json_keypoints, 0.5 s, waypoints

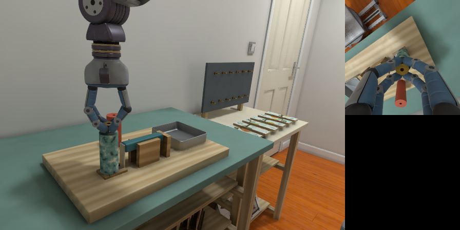R 564 -567 160, 0 0 -100, 87 -49 0, 1, tips 19 -9 145, 18 8 145, -18 7 145, -18 -9 145. Base. Camera 809 -100 347, -66 -69 -29, -73 68 6
{"arm": {"points": [564.3, -567.7, 279.8, 554.8, -562.2, 159.8, 573.0, -572.5, 159.7], "thumb": [19.0, -8.5, 145.1], "index": [18.4, 8.4, 145.0], "middle": [-18.4, 7.5, 144.9], "ring": [-18.4, -8.7, 144.8]}, "base": [0.0, 0.0, 0.000]}

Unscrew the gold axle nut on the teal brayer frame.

{"arm": {"points": [564.2, -567.8, 280.7, 555.7, -573.0, 160.7, 572.0, -561.5, 160.7], "thumb": [18.8, -4.1, 142.7], "index": [18.4, -0.1, 141.0], "middle": [-18.4, -0.6, 141.1], "ring": [-18.4, 0.1, 141.1]}}
